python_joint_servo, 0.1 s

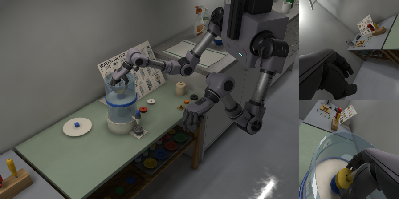R joints 31 3 84 4 -79 1, 639 -288 272, -1 3 -100, 100 -1 -1, 48, tips 15 16 124, 23 79 126, 5 78 125, -12 43 56, -28 40 51. L joints 17 15 133 0 -98 0, 495 360 437, 25 26 -93, -97 -1 -26, 24, tips 15 -27 124, 22 -67 126, 5 -66 125, -11 -40 66, -27 -38 59. Torso joints 561. Base. Camera 945 1213 1245, -25 -78 -57, -95 33 -3
right.servo_j([0.543, 0.056, 1.467, 0.076, -1.374, 0.019])
right.gripper.move(0.048)
right.move_thumb(0.015, 0.016, 0.124)
right.move_index(0.023, 0.079, 0.126)
right.move_middle(0.005, 0.078, 0.125)
right.move_ring(-0.012, 0.043, 0.056)
right.move_little(-0.028, 0.040, 0.051)
left.servo_j([0.296, 0.261, 2.321, -0.001, -1.708, -0.001])
left.gripper.move(0.024)
left.move_thumb(0.015, -0.027, 0.124)
left.move_index(0.022, -0.067, 0.126)
left.move_middle(0.005, -0.066, 0.125)
left.move_ring(-0.011, -0.040, 0.066)
left.move_little(-0.027, -0.038, 0.059)
torso.move(0.561)
base.move(0.000, 0.000, 0.000)

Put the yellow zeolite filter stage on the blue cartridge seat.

right.servo_j([0.516, 0.053, 1.416, 0.074, -1.292, 0.015])
right.gripper.move(0.032)
right.move_thumb(0.017, 0.036, 0.120)
right.move_index(0.022, 0.068, 0.124)
right.move_middle(0.005, 0.067, 0.123)
right.move_little(-0.027, 0.040, 0.051)
left.gripper.move(0.025)
left.move_ring(-0.011, -0.041, 0.066)
